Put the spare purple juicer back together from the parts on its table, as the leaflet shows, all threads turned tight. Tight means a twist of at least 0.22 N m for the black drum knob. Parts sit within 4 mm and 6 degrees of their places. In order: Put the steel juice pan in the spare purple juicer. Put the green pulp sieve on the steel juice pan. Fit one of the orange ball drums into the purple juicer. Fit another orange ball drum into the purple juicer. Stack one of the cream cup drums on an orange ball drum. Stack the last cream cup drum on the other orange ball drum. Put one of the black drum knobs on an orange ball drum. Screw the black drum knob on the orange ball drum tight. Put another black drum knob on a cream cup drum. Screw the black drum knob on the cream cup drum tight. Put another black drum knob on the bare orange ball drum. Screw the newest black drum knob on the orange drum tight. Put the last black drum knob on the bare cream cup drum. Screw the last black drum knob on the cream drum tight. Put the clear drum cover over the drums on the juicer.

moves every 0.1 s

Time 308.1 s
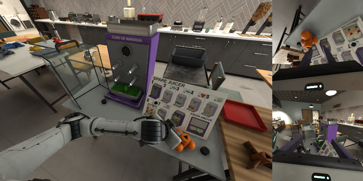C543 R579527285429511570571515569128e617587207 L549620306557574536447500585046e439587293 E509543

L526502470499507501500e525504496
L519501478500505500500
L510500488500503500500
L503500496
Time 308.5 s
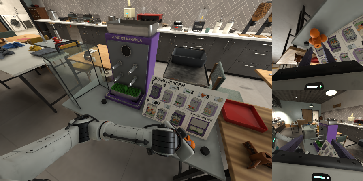C543 R579527285429511570571515569128e617587207 L558620296559575531453500588046e448588292 E509543

hold
hold
L500500500500500500528
hold
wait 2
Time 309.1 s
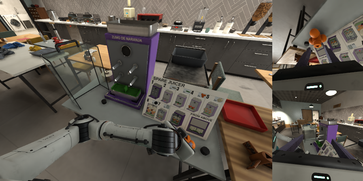C543 R579527285429511570571515569128e617587207 L558620296559575531454500589071e448588292 E509543

hold
hold
L503504502
L510513505499500499500
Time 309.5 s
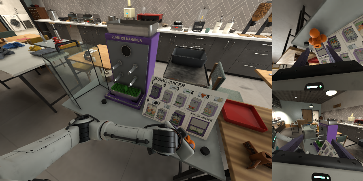C543 R579527285429511570571515569128e617587207 L559622297559575531454500589074e448588292 E509543

L515519507
L516520508
L514517507
L511514505
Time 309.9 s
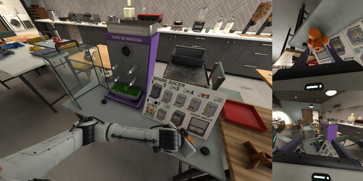C543 R579527285429511570571515569128e617587207 L566630300559575530453501589074e452589290 E509543

L507509503
hold
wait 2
L500500500500500500460
hold
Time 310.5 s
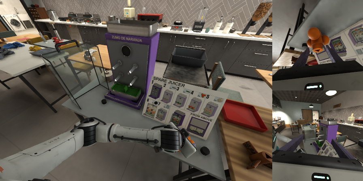C543 R579527285429511570571515569128e617587207 L567631301559575530454501589074e453590290 E509543

hold
hold
hold
hold
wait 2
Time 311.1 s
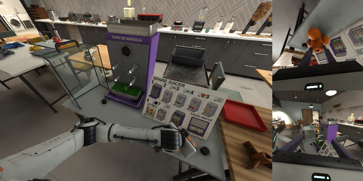C543 R579527285429511570571515569128e617587207 L567631301559575530454501589047e453590290 E509543

L500486500
L498473502500499499500
L489465509499492492500e487501501
L477466517499485485500e470513493
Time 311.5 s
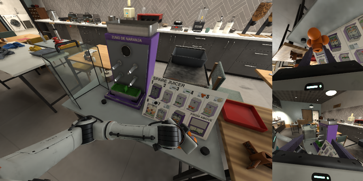C543 R579527285429511570571515569128e617587207 L563620303562570535447506584047e451589291 E509543

L470472522499481481500
L468478524498479480500
L466482524498478480500
L465483525498478479500
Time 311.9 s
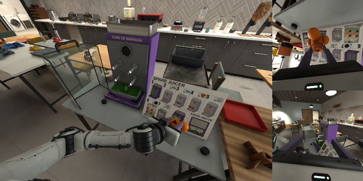C543 R579527285429511570571515569128e617587207 L549611314567552554428527563047e434597283 E509543

L463484525498478479500
L461485525498478479500e474519463
L459485526498478479500e477517461
L456486526498478479500
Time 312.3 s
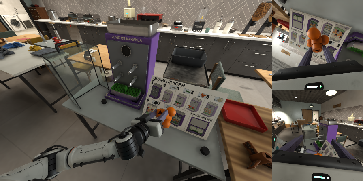C543 R579527285429511570571515569128e617587207 L531604325559533573424554537047e422605268 E509543

L454486526498478479500
L452487526498478479500
L450488526499478479500
L448489526499478478500
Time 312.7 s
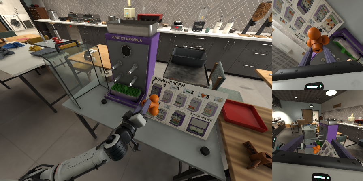C543 R579527285429511570571515569128e617587207 L509599337540519589437577512047e416609252 E509543

L445490527498479478500
L444492527498479478500
L444496527498479478500
L446500526498479478500
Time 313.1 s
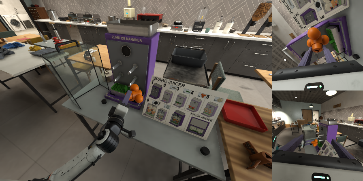C543 R579527285429511570571515569128e617587207 L485597348516513598466594493047e415611242 E509543

L447504526498479478500
L447508526498479478500
L448511526498479477500
L451514526498480477500
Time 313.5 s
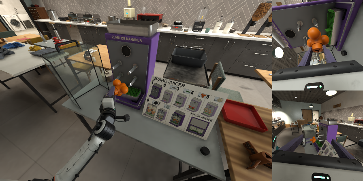C543 R579527285429511570571515569128e617587207 L464600358492515599498599485047e422613238 E509543

L457516523498482480500
L464516520498485482500
L473512515499489486500
L482508510500493491500
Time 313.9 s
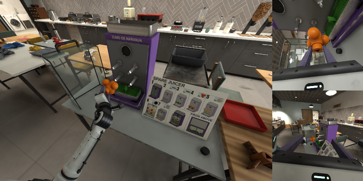C543 R579527285429511570571515569128e617587207 L447607367475522594527595485047e430614241 E509543

L492504505500496495500
hold
L500498500
hold
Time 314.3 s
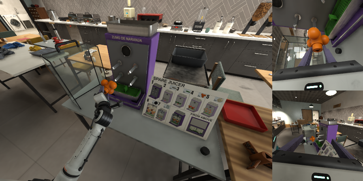C543 R579527285429511570571515569128e617587207 L445608368472524593532594486047e431614242 E509543

L500499501
L502499504502500500500
L504498508503500500500
L505498510
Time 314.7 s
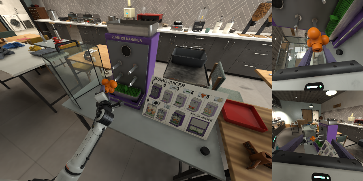C543 R579527285429511570571515569128e617587207 L446608370472522593532594487047e432614243 E509543

L505499511501500500500
L505499511
L506499512
L506499512
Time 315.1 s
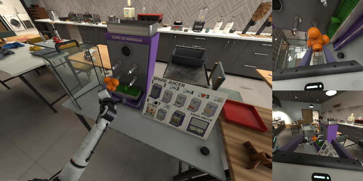C543 R579527285429511570571515569128e617587207 L448608376472522593532594488047e435613248 E509543

L506499514
L509499519
L511499524
L512499528
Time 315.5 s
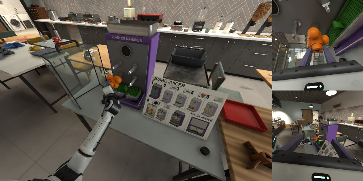C543 R579527285429511570571515569128e617587207 L452608386472522593532594488047e439612255 E509543

L513499529
L512499526
L510499522
L508499517
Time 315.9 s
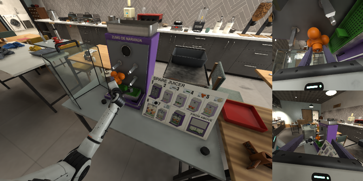C543 R579527285429511570571515569128e617587207 L457608396472522593532594488047e444608266 E509543

L506499512
L503499506
hold
hold
L500500500
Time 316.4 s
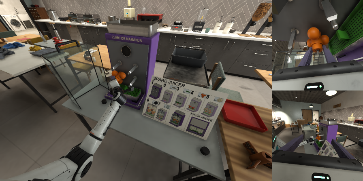C543 R579527285429511570571515569128e617587207 L458608399472522593532594488047e446606269 E509543

L500500501500500500500
L500500501500500500500
hold
L500500500
hold
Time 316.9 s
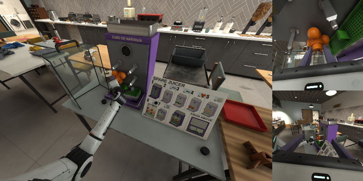C543 R579527285429511570571515569128e617587207 L458608398472522593532594487047e446606269 E509543

hold
hold
L500500500500500500517
hold
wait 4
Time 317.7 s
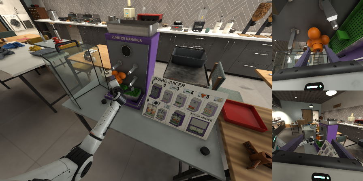C543 R579527285429511570571515569128e617587207 L458608399472522593532594487064e446606269 E509543

hold
L499498486500501501500
L496495472499501502500
L486494465497500502500
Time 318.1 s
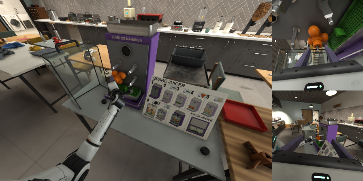C543 R579527285429511570571515569128e617587207 L457607392472522593530594487064e444609263 E509543

L473494465495498503500
L462494467493497503500
L455493470492497503500
L451493471491497502500
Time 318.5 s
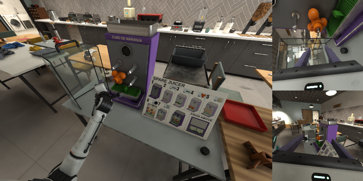C543 R579527285429511570571515569128e617587207 L440604376468531589527593477064e435612254 E509543

L450493471490497502500
L450493470490497502500
L450493470490497502500
L450493471490497502500
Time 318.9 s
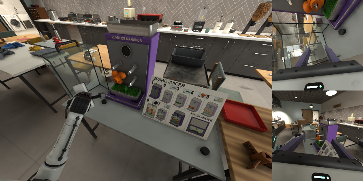C543 R579527285429511570571515569128e617587207 L418600363464543583525590464064e422611248 E509543

L450493471490497502500
L450493470489497502500
L450493470489497502500
L451493471490497501500
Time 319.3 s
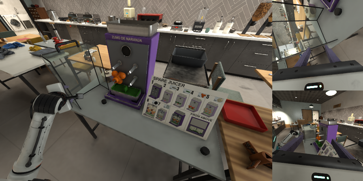C543 R579527285429511570571515569128e617587207 L396597350460555574525584451064e408608244 E509543

L452492471490497501500
L452492471490498502500
L452493471491498502500
L453493471491498501500
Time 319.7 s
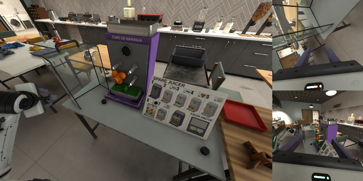C543 R579527285429511570571515569128e617587207 L378594339458563565524577441064e397602239 E509543

L454493472491498501500
L454493472491499502500e485489492
L454493472492499502500
L457492474492499501500
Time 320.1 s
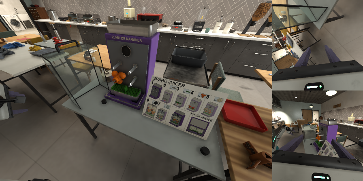C543 R579527285429511570571515569128e617587207 L358591326456570556524570432064e390597235 E509543

L461493476493500501500
L469495481494500502500
L477496486495499502500
L488498493
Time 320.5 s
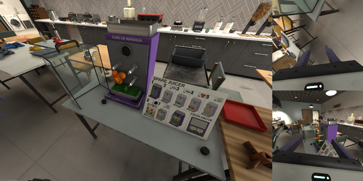C543 R579527285429511570571515569128e617587207 L343588317454574549523563426064e385593233 E509543

L496499498
L500500500500500500500
L500500500
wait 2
B493500500
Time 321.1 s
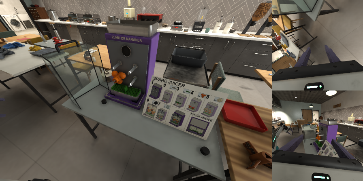C543 R579527285429511570571515569128e617587207 L343589317454574549523563426064e385592233 E509543

B482500500
B469500500
B458500500
B448500500
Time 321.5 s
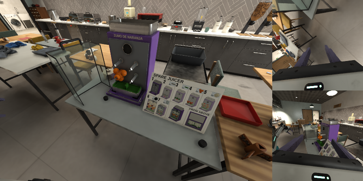C543 R579527285429511570570515569128e617587204 L343589317454574549523563425064e384592230 E509543

B442500500
B438500500
B437500499
B439500499
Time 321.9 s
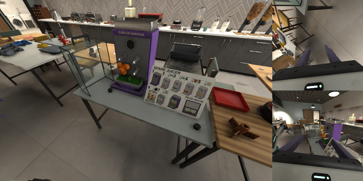C543 R579527285429511570571515569128e616587203 L343589317454574549523563426064e384592229 E509543

B444500500
B451500500
B460500500
B471500500
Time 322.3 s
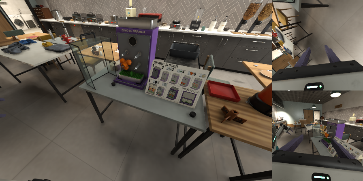C543 R579527285429511570571515569128e617588207 L343588317454574549523563426064e385593233 E509542

B484500500
B495500499
B501500495
B501500487
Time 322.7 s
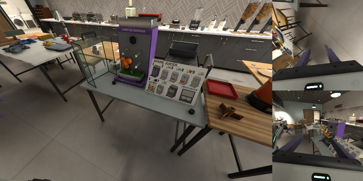C543 R579527285429511570571515569128e617587206 L343589317455574549522563426064e385592233 E509543

B500500479
B499500472
L501500501 B499500465
R501500500 B500500458
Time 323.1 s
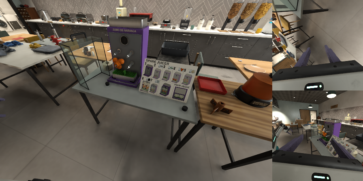C543 R579527285429511570571515569128e617587207 L343589317454574549523563425064e385592233 E509543

B500500452
B500500446
R500500499 B500500440
B500500435
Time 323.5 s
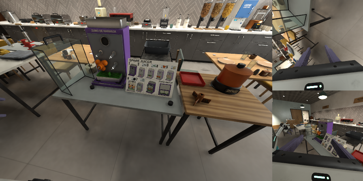C543 R580527285429511570571515569128e617587207 L343589317454574549523563425064e385592233 E509543

L501500501 B500500431
B500500427
B500500424
B500500422
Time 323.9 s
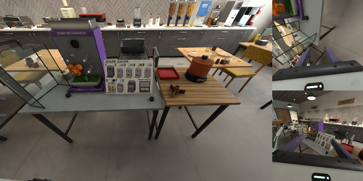C543 R580527285429511570571515569128e617588203 L343589317454574549523563425064e385592236 E509543

B500500420
B500500418
B500500417
B500500417
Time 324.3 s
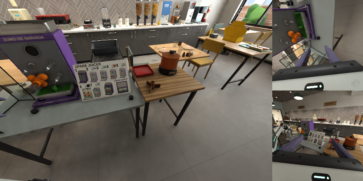C543 R580527285429511570571515569128e617588207 L343589317454574549523563425064e384592233 E509543

B500500419
B500500421
R500500500 B500500423
B500500425
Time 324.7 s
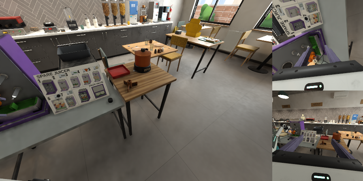C543 R580527285429511570571515569128e617588207 L343589317454574549523563425064e384592233 E509543

B500500429
B500500433
B500500438
B500500443
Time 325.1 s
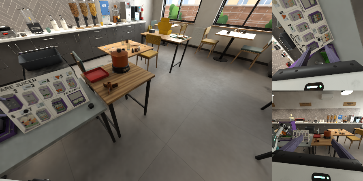C543 R580527285429511570571515569128e617588204 L343589317454574549523563425064e385592236 E509543

B500500449
B500500455
L499500499 B500500462
R499500501 B500500469
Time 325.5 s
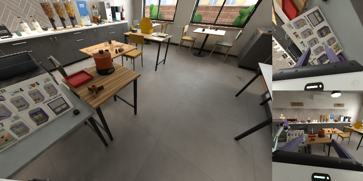C543 R580527285429511570571515569128e617588207 L343589317454574549523563425064e384592233 E509543

B500500476
B500500484
L499500499 B500500491
B501500499
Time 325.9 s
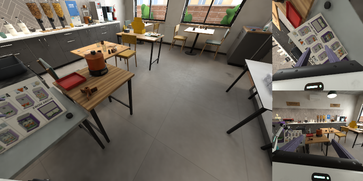C543 R580527285429511570571515569128e617587207 L343589317454574549523563425064e385592233 E509543

B507500509
B515500521
R499501503 L500501501 B524500532
B531501542
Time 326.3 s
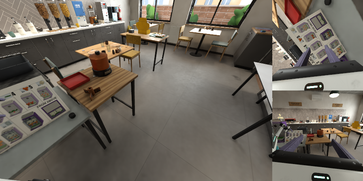C543 R579527285429511570571515569128e617588210 L343589317454574549523563426064e385593233 E509542

L499500500 B538502551
B544503559
L499501500 B549503566
B553503571
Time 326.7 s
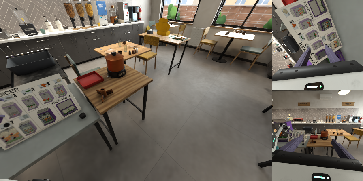C543 R579527285429511570571515569128e617587207 L342588316454574549522563426064e385593233 E509543

R499500501 B555504575
B556504577
B557504577
B556504575
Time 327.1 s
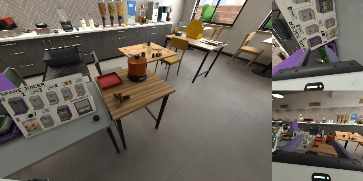C543 R579527285429511570570515569128e618587213 L342589316455574549522563426064e385593232 E509543

B553504572
B549503568
B545503562
B540502554
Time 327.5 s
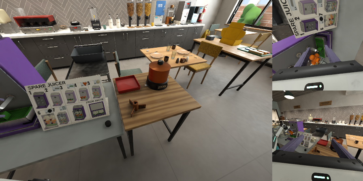C543 R579527285429511570570515569128e617587212 L342589316455574549522563426064e385593232 E509543

B533501545
L500499500 B526501535
R501499497 B518501525
L500500500 B510500514
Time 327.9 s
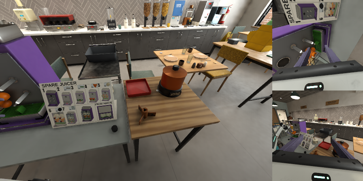C543 R579527285429511570570515569128e617587206 L343588316455574549522563425064e385592232 E509543

L501500500
R501500498
B501500501
B503500504
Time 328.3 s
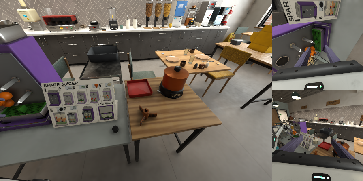C543 R579527285429511570571515569128e617588207 L343588317454574549523563426064e385592233 E509543

B504500505
B505500506
B506500507
B506500509
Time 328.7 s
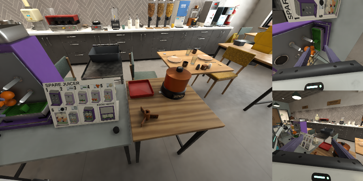C543 R579527285429511570571515569128e617588207 L343588317454574549523563426064e385592233 E509543

B507500510
L500500500 B508500510
B508500510
B508500512
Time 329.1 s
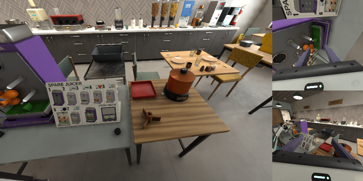C543 R579527285429511570571515569128e617587207 L343589317454574549523563426064e385592233 E509543

B509500513
B510500513
B510500513
B510500514
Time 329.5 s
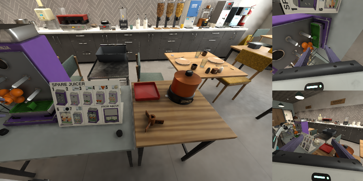C543 R579527285429511570571515569128e617587208 L343589317454574549523563426064e385592233 E509543

B511501514
B511501514
B511500514
B510500515
